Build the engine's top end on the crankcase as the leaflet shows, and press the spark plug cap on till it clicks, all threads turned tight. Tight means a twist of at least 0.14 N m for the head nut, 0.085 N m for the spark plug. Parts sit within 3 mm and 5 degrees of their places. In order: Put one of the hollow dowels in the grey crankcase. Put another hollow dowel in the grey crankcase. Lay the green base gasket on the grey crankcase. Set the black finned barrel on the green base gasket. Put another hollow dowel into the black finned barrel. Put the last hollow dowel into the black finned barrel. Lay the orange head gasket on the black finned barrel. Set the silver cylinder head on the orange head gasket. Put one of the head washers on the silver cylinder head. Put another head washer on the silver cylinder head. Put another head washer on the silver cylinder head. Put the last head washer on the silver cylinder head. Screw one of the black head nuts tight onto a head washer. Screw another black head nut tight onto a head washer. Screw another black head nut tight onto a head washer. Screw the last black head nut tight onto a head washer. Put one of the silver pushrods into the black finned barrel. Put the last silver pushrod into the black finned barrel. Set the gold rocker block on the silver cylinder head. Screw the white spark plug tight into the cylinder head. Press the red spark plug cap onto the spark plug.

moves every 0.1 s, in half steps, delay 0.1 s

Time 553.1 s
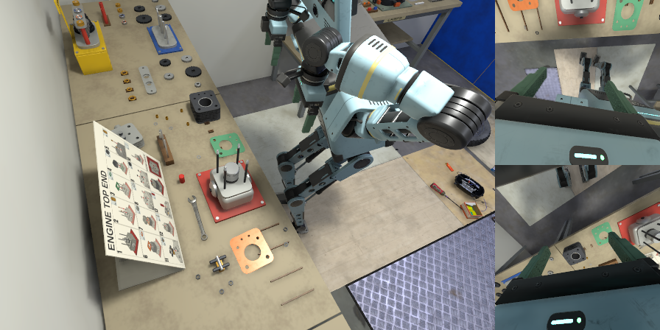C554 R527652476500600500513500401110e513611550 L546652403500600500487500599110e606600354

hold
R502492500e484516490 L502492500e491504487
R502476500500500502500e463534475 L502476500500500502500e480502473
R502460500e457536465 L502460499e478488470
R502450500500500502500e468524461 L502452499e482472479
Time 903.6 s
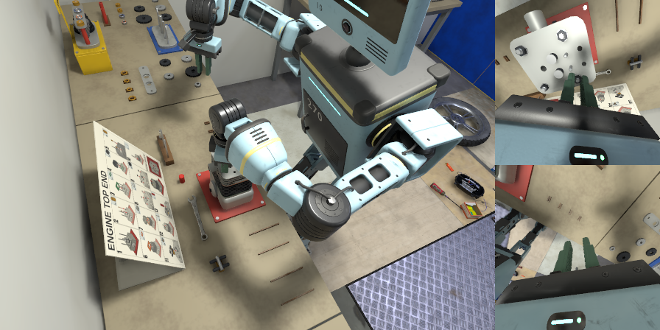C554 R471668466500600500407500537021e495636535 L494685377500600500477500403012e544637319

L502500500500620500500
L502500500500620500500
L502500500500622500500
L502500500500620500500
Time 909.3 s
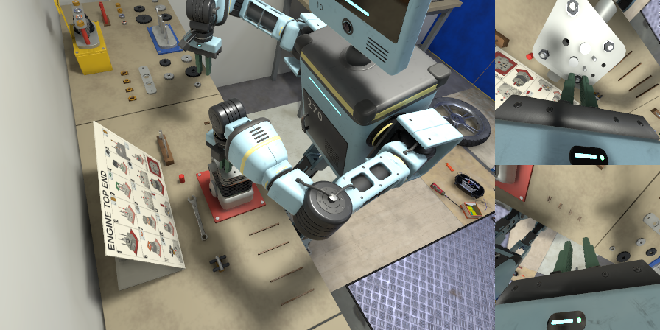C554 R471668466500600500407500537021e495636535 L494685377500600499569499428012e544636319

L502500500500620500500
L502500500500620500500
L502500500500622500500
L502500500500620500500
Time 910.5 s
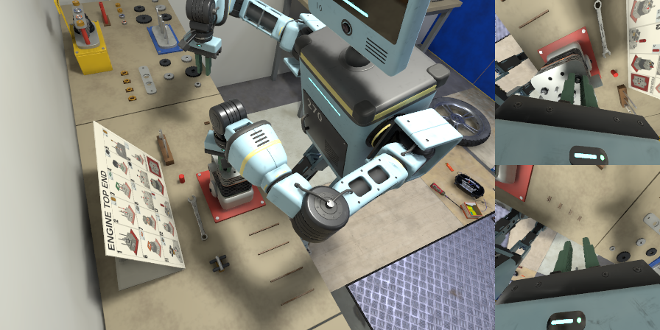C554 R471668466500600500407500537021e495636535 L494685377500600500409500542012e544640318

L502500500500620500500
L502500500500620500500
L502500500500620500500
L502500500500620500500
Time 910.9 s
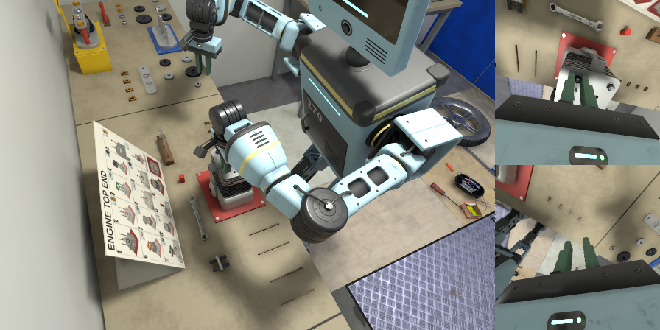C554 R471668466500600500407500537021e495636535 L494685377500600500476500597012e544641319

L502500500500604500500
L502500500500560500500
hold
hold
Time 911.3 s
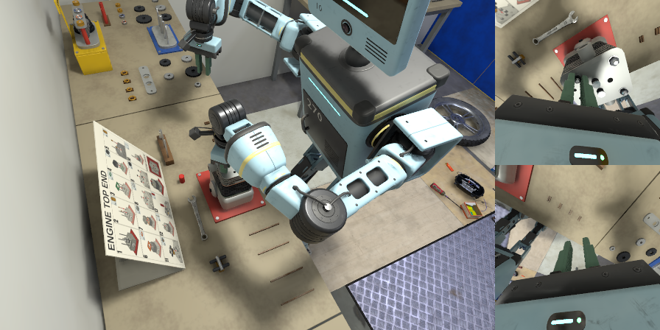C554 R471668466500600500407500537021e495636535 L494685377500600500535500594012e544642319

L502500500500500500510
L502500500500500500505
L500500500500498500500
L498500500500470500500
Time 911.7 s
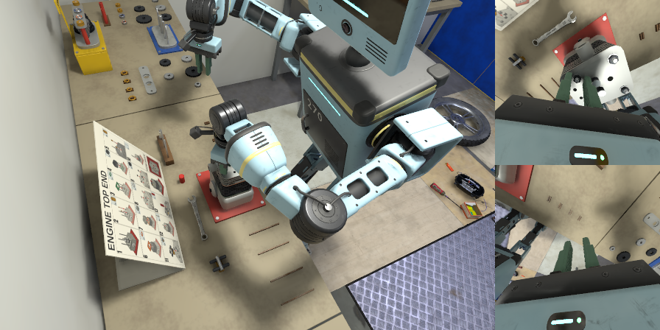C554 R471668466500600500407500537021e495636535 L495685377500600500535499594022e544642319

L498500500500432500500e502490500
L498500500500404500500
L500500500500390500500
L500504500500382498500
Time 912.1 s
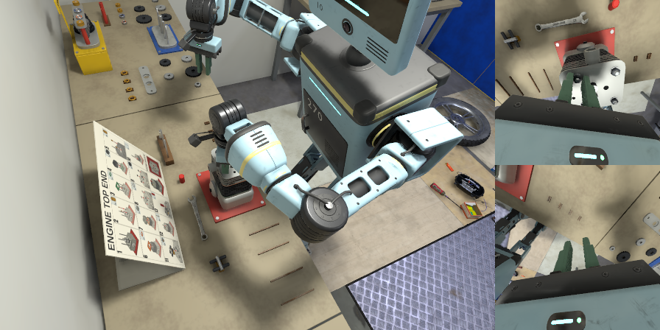C554 R471668466500600500407500537021e495636535 L494685377500600500483500598017e544641319

L500500500500380498500
L500498500500380500500
L500500500500382500500
L500500500500380500500e500490498
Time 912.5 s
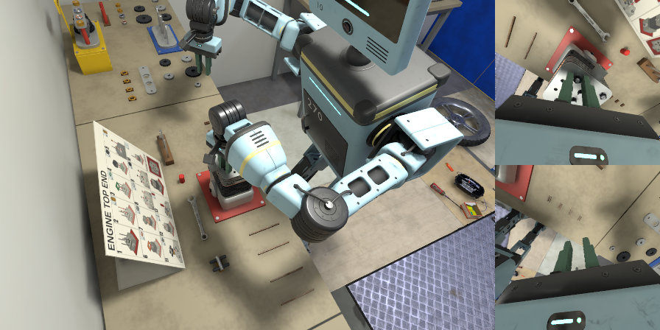C554 R471668466500600500407500537021e495636535 L494685377500600500413500549017e544640319

L500500500500380500500
L500498500500380500500
L500498500500380500500
L500502500500380500500
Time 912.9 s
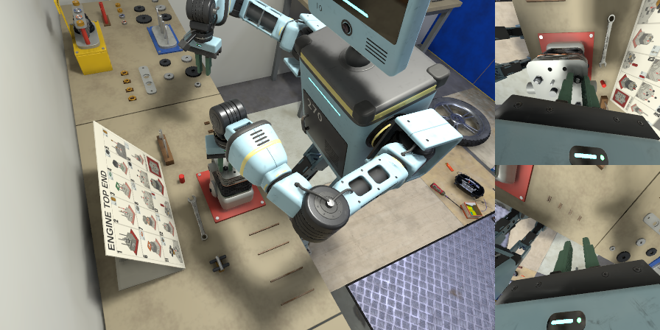C554 R471668466500600500407500537021e495636535 L494685377499600500407499463017e544639319

L500502500500380500500
L500500500502380500500
L502498500502380500500e502488499
L502500499500380498500
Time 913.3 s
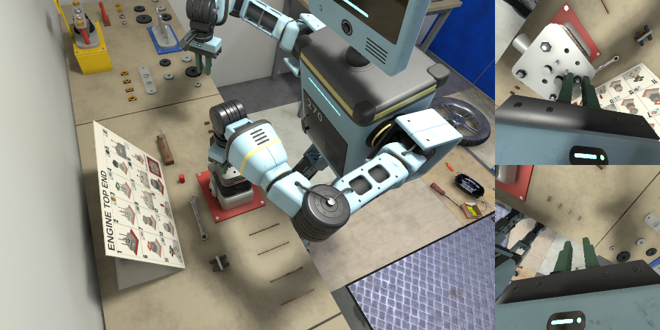C554 R471668466500600500407500537021e495636535 L494685377499600500470500405017e544638318

L500500500500380500500
L500500500500380500500
L500498500500382500500
L500500500500380498500
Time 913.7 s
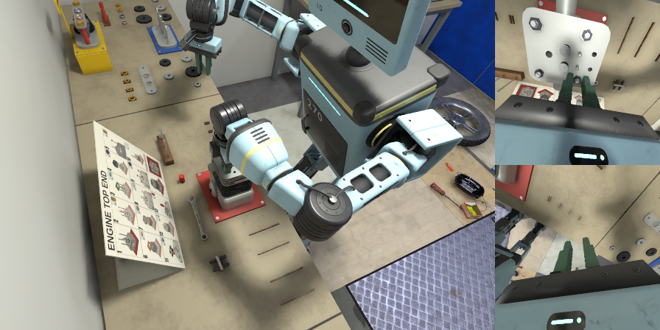C554 R471668466500600500407500537021e495636535 L495685377500600499555500417017e544636318

L500500500500380498500
L500500500500380500500
L500500500500384500483e502486500
L500500500500418500500
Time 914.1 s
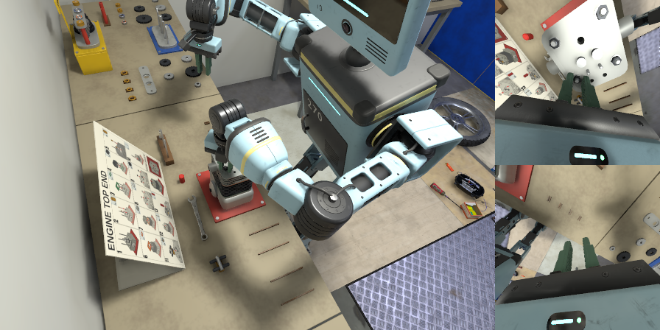C554 R471668466500600500407500537021e495636535 L495685377500600500598500480017e544635319

L500500500500464500500
L502500500
hold
L502500500500530500500
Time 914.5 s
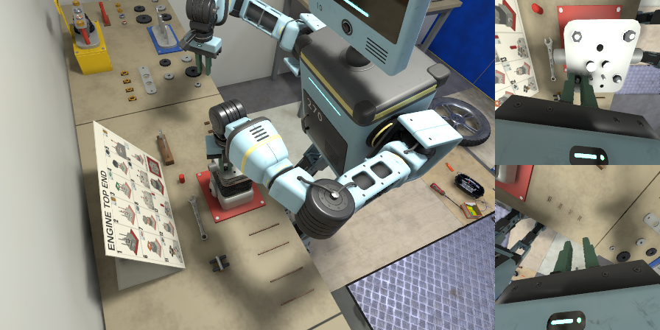C554 R471668466500600500407500537021e495636535 L494685377500600500599500517012e545634319

L502500500500568500500
L502500500500596500500
L502500500500612500500
L502500500500620500500
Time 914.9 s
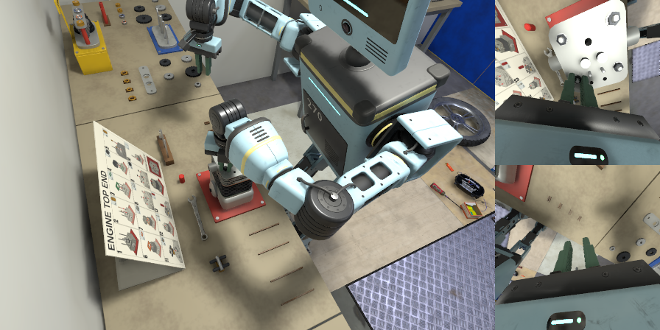C554 R471668466500600500407500537021e495636535 L494685377500600500597500475012e545635319

L502500500500622500500
L502500500500620500500
L502500500500620500500
L502500500500622500500
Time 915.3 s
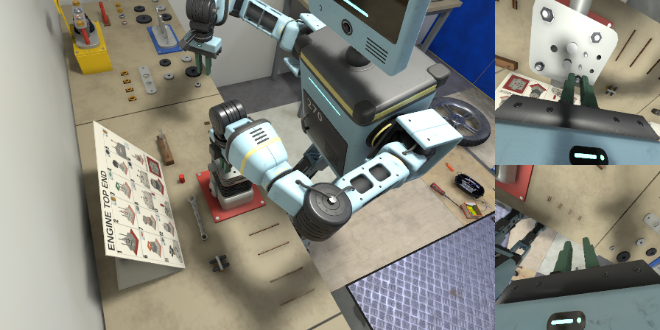C554 R471668466500600500407500537021e495636535 L494685377500600500533500405012e544637318

L502500500500622500500e500500500
L502500500500622502500
L502500500500622502500
L500500500500622500500
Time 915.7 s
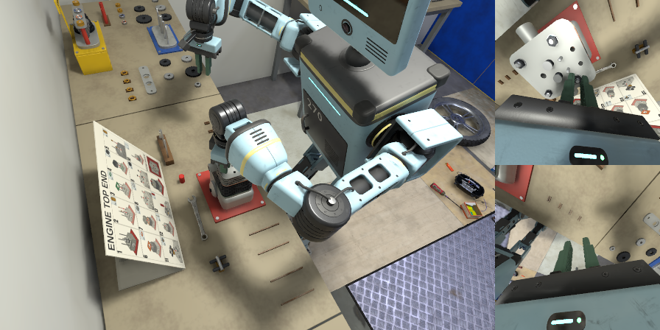C554 R471668466500600500407500537021e495636535 L494685377499600500447500415012e544638318

L500500500500622500500
L500500500500620500500
L500500500500620502500
L500500500500620502500
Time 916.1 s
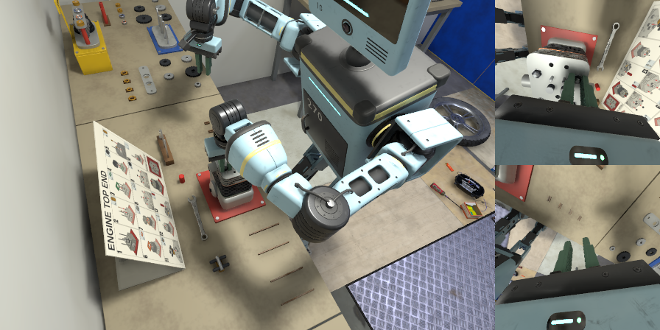C554 R471668466500600500407500537021e495636535 L494685377500600500401500489012e544640318

L500500500500618500500
L500500500500620500500
L500500500500620500500
L500500500500620502500e500498500
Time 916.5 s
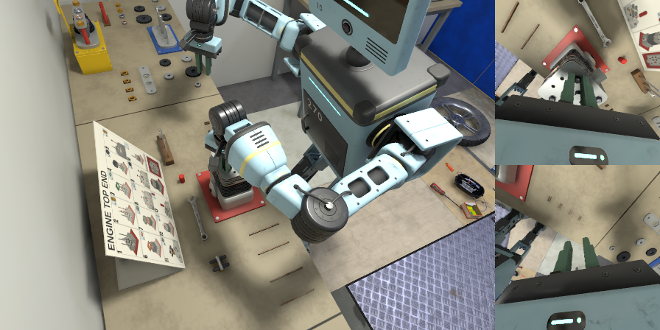C554 R471668466500600500407500537021e495636535 L494685377500600501429500570012e544641319

L500500500500618502500
L500500500500474500500
L500500500500426498500
hold
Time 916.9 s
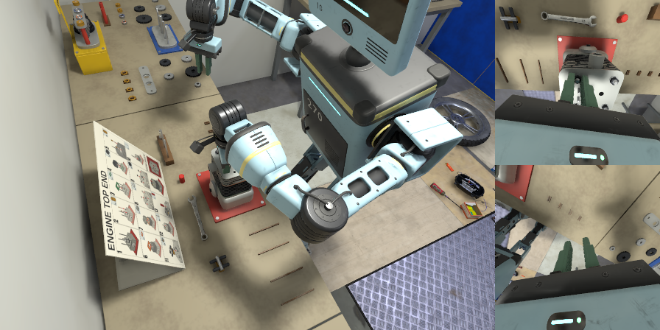C554 R471668466500600500407500537021e495636535 L494686377500600500467500594013e544641318

hold
hold
L500500500500528500500
L500500500500558500500
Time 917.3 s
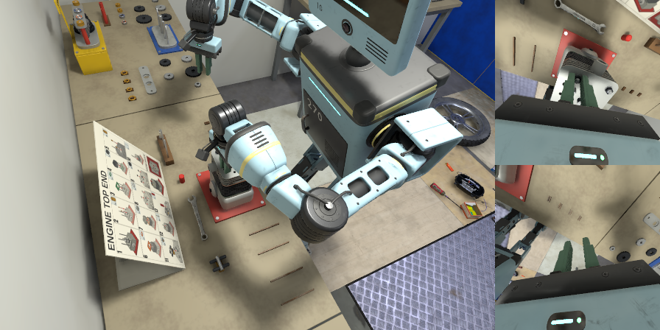C554 R471668466500600500407500537021e495636535 L494686377500600501447500585012e544641319

L500500500500568500500
L500500500500562500500
L500500500500540500500
hold
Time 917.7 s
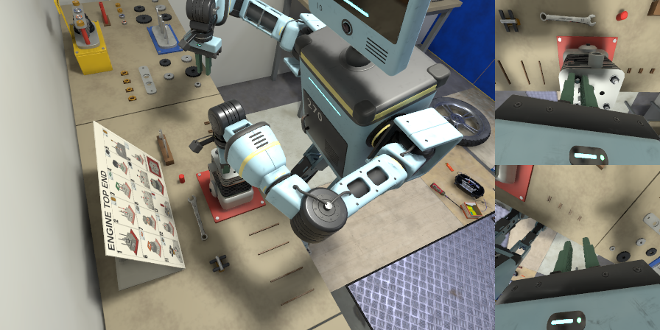C554 R471668466500600500407500537021e495636535 L494686377501600500489500599013e544642319

hold
hold
L500500500500500500500
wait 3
L500500500500500500510
L500500500500500500504
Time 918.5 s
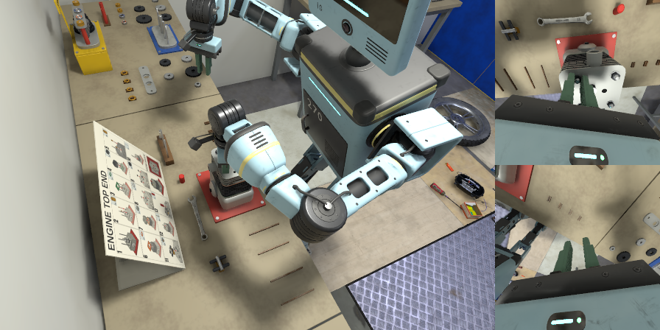C554 R471668466500600500407500537021e495636535 L494686377501600500492500600013e544642319

L500500500500502500500
hold
hold
hold
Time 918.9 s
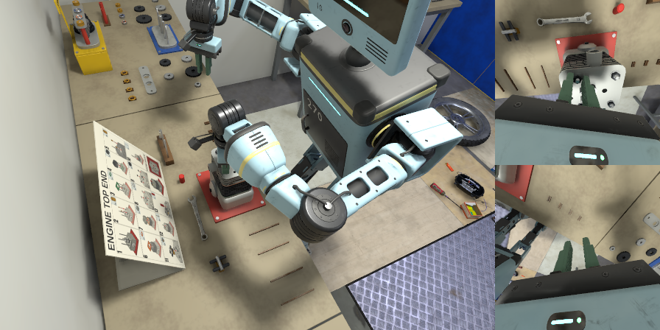C554 R471668466500600500407500537021e495636535 L494686377501600500493500600017e544642319

R491506487500498500503 L500482500
R480516471500494500500 L500466500500498500500
R466530446500488500500 L503460497500492500500
R452542425500482500500 L507466487500484500500
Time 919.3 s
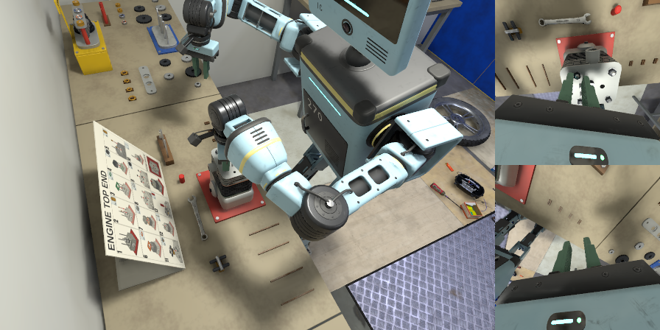C554 R467671460500600500405500533024e491637529 L495680377501600500490500600017e544639319

R442548410500472500500 L521472464500470500500
R437552402500464502500 L540478438500456500500
R436556400500454502500e461514404 L558480413500448500500e571474427
R437556402498446501500 L568482399500448500500e592466419
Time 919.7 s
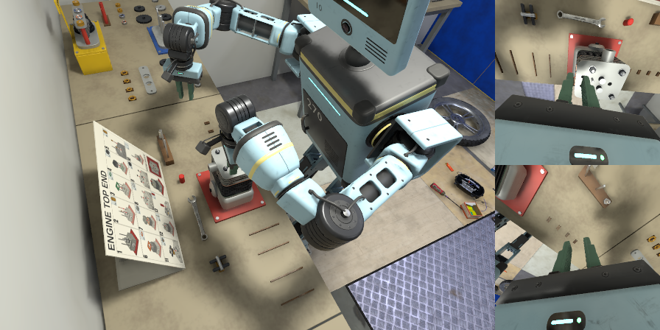C554 R455681442501600501401501512024e483640515 L501675367500600500466500594017e549637313

R440552407498438501500 L571482392500456500500
R444552416500432502500 L573484392498464500500
R453544431500434502500 L573484392498468500500
R465536448498440501500 L571486394500474498500
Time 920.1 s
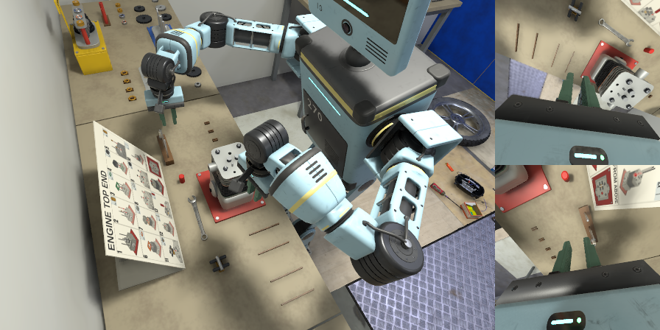C554 R442693422501600501408501461024e477644489 L518671342499600500436500577017e576633293

R479530468498452501500 L570488398500478498500e606506460
R489526485500466502500 L567488403498484500500e604502470
R495522495500482502500 L554490421498488500500
R499522498 L540492438500492500500
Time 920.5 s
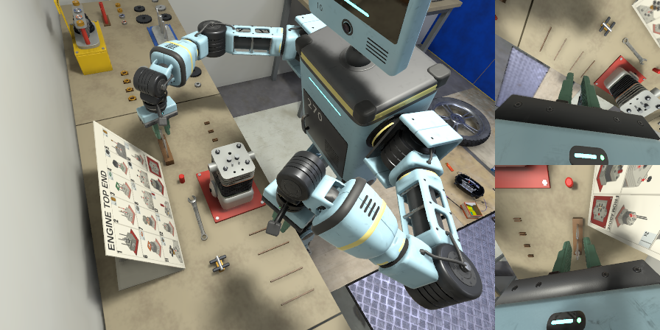C554 R439699417500600501421501438024e477646484 L532669321499600500427500568017e598635286

R498514500 L527496455500496498500
L520496470499498498500
R500500500 L510498486498498500500
hold
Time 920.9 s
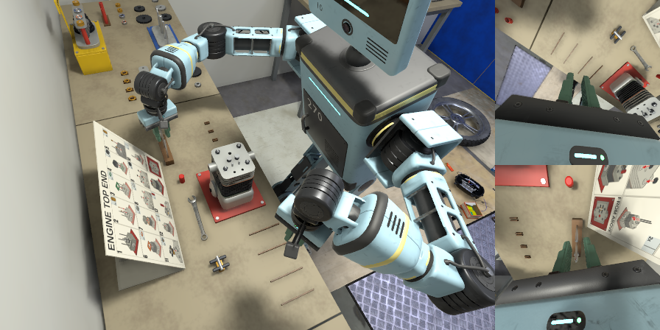C554 R439701417500600500422500438024e477647484 L537668314500600500425500566017e604636285

hold
hold
R500502502498498500500
R501506504
R501508504
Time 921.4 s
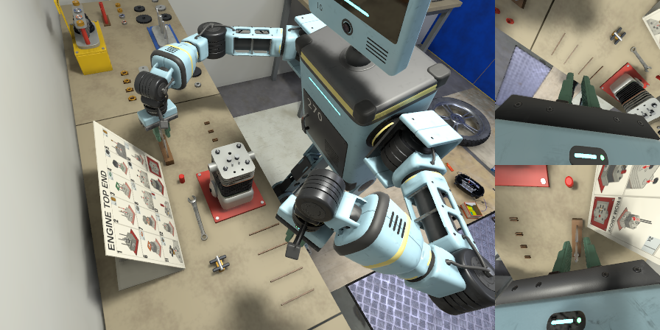C554 R439701417500600500422500437024e477648485 L537668314500600500425500566017e604636285

R501510502
R500512502
R500512500
R500512500
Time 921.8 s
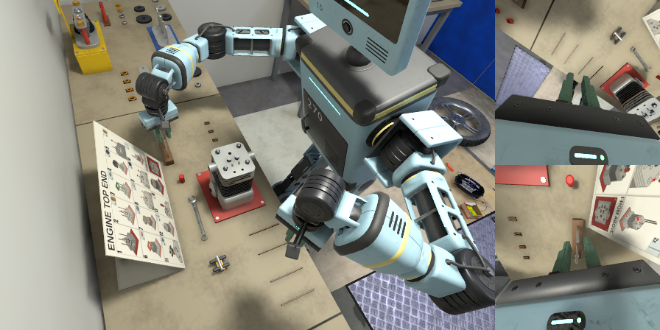C554 R439704418500600500422500437024e477649485 L537668314500600500425500566017e604636285

R500512500
R500512500
R500510500
R500510500
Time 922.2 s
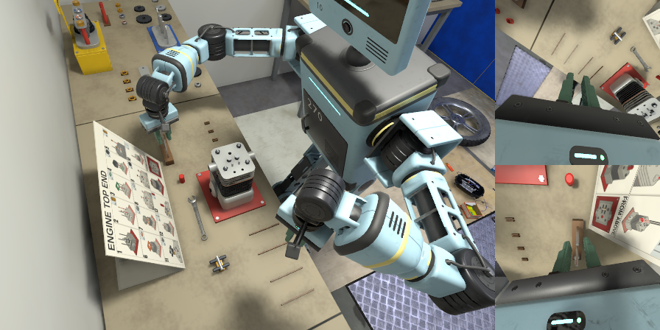C554 R439706418500600500422500437024e477650485 L537668314500600500425500566017e604636285

hold
hold
hold
R500500500500500500476
hold
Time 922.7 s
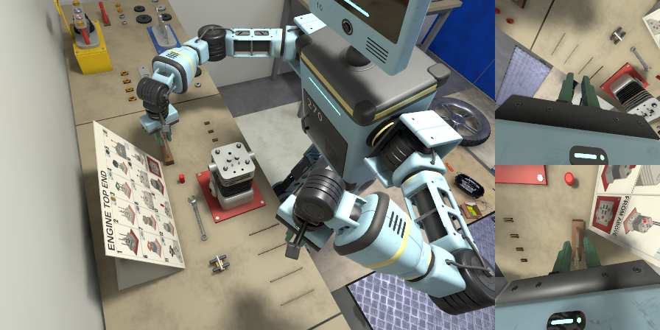C554 R439707418500600500422500437024e477650485 L537668314500600500425500566017e604636285

hold
hold
hold
hold
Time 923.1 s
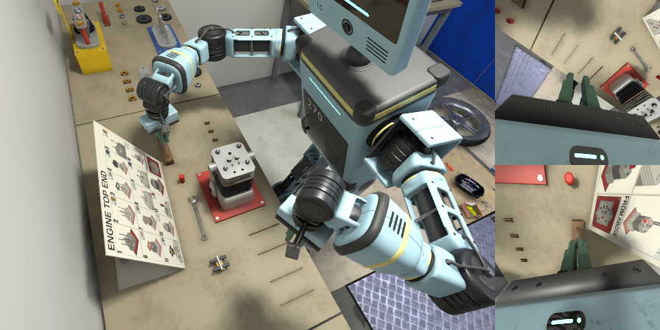C554 R439707418500600500422500437004e477651485 L537668314500600500425500566017e604636285

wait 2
R500482500
R500462500
R502436500
R504416499
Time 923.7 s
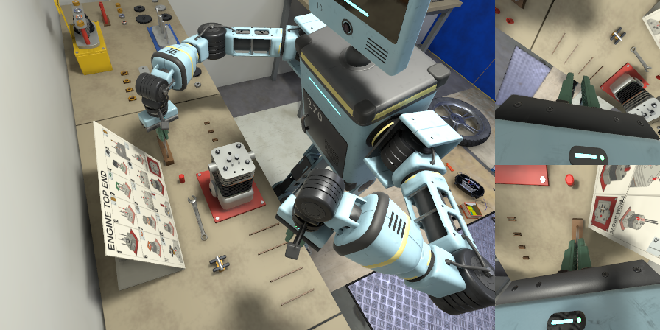C554 R439700418500600499422500437004e477647485 L537668314500600500425500566017e604636285

R513394491
R527384480
R547386468
R564398458e507440473
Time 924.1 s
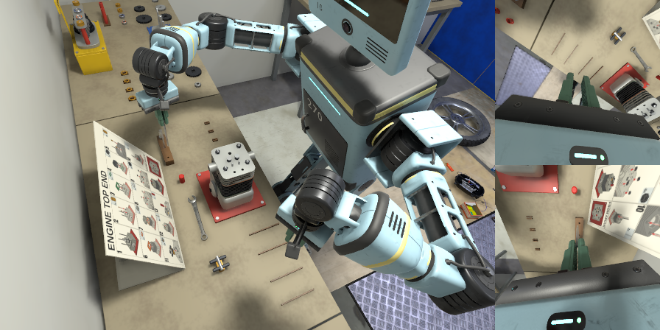C554 R445676414500600499422500438004e477636482 L537668314500600499425500566017e604636285

R577412445e512432468
R589428437e515438463
R597442433e519438455
R601456430502500500500e521450447
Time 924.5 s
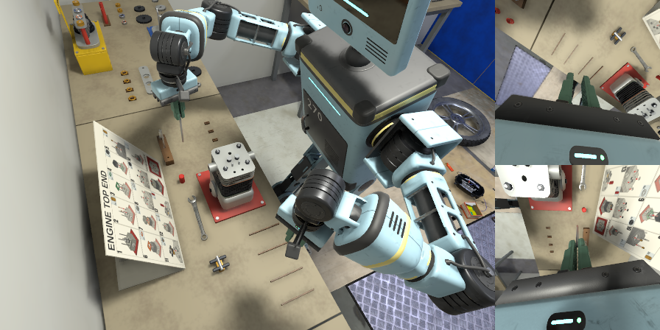C554 R461661403500600499422499438004e480626477 L537668314500600499425500566017e604636285

R604468428e521464439
R604474426
R602482428
R595488432
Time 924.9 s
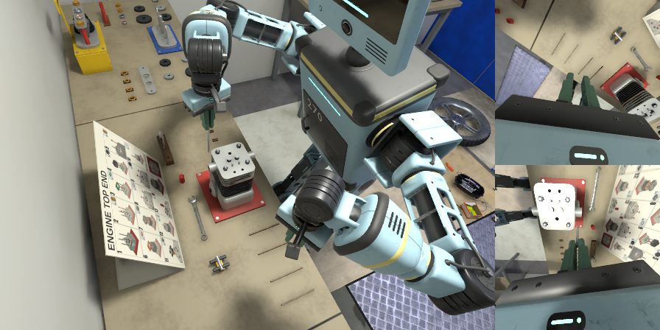C554 R486654385499600500422500438004e486616460 L537668314500600499425500566017e604636285

R580496443
R562500455
R540504473
R522510485
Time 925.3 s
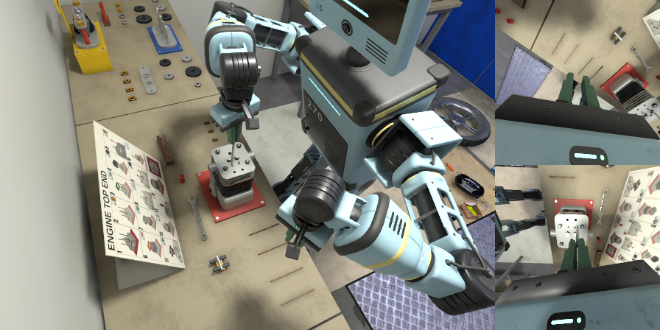C554 R499653376500600500422500438004e490614450 L537668314500600500425500566017e604636285

R508516494
R502520499
R500514500
hold
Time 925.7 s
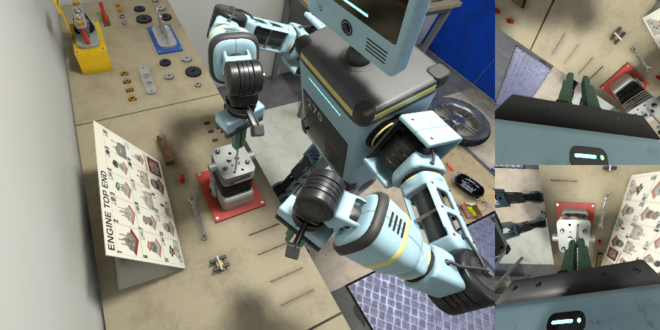C554 R501657375500600500422500438004e490616450 L537668314500600500425500566017e604636285

hold
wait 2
R498502501
R496504501
R498508500
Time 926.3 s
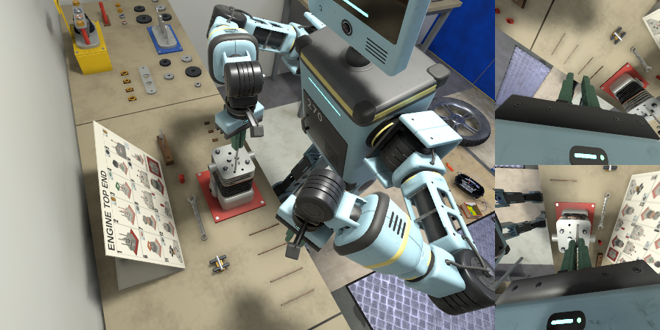C554 R500657375500600500422500438004e490616450 L537668314500600500425500566017e604636285

R500510500
R500512500
R500510500
R500510500
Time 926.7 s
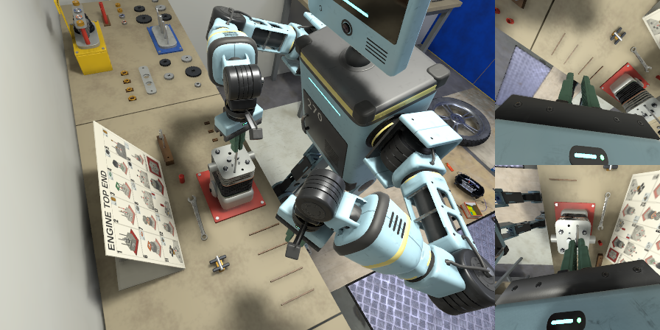C554 R500660375500600500422500437004e489617450 L537668314500600500425500566017e604636285

R500510500
R500512500
R500512500
R498512500
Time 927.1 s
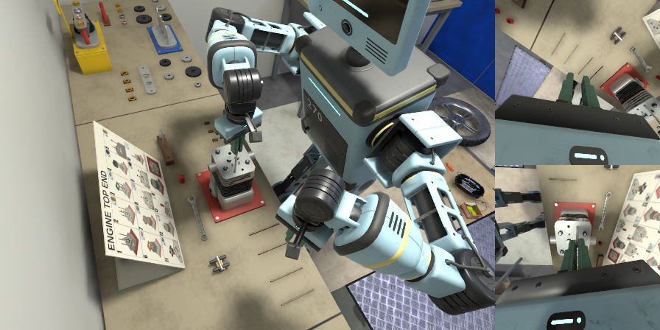C554 R500662375500600500422500437004e489619450 L537668314500600500425500566017e604636285

R498512500
R500512500
R500510500
R500510500
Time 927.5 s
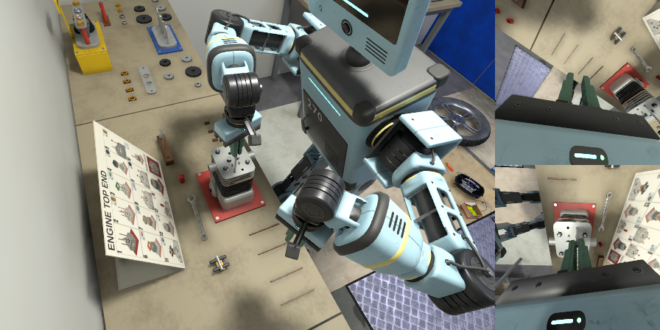C554 R500664375500600500422500437004e488620450 L537668314500600500425500566017e604636285

R500510500
R500512500
R500512500
R500512500
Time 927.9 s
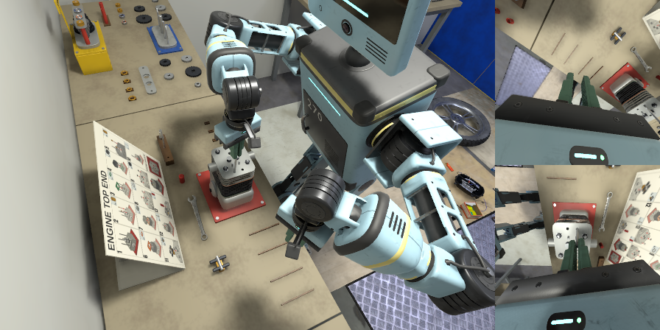C554 R500667375500600500422500437004e488621450 L537668314500600500425500566017e604636285

R500510500
R500510500
R500512500
R500512500
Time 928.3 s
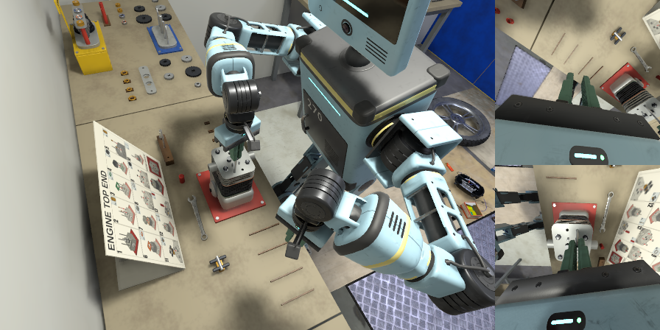C554 R500669375500600500422500437004e487622450 L537668314500600500425500566017e604636285

R500510500
R500510500
R500512500
R500512500
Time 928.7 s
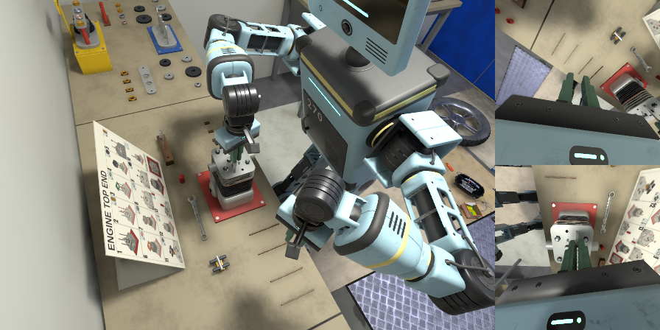C554 R500672375500600500422500437004e487623451 L537668314500600500425500566017e604636285

R500510500
R500510500
R500512500
R500512500
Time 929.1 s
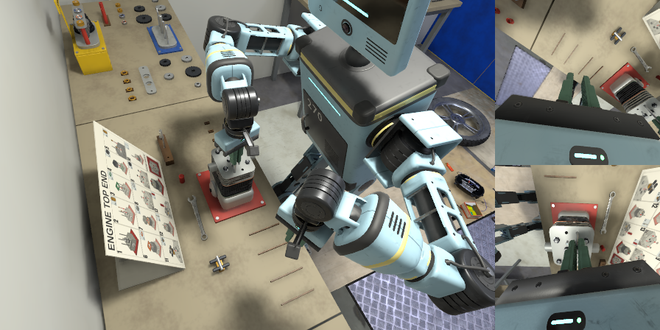C554 R500674375500600500422500437004e486625451 L537668314500600500425500566017e604636285

R500512500
R500510500
R500510500
R500512500
